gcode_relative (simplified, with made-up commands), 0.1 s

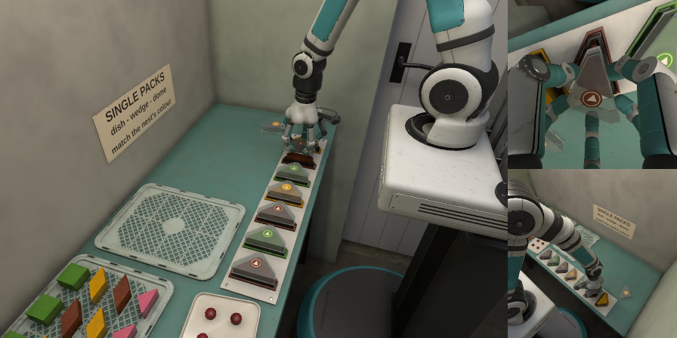R 385 -130 70, 0 0 -100, 95 31 0, 55, tips 0 -35 146, 33 -10 146, 21 28 146, -22 29 146, -33 -11 146. Base. Camera 234 736 662, 26 -74 -62, -94 -33 0

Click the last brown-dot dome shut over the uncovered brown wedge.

G91 G1 X-0.6 Y0.5 Z-0.6 A0.0 B0.0 C0.0 S39.8
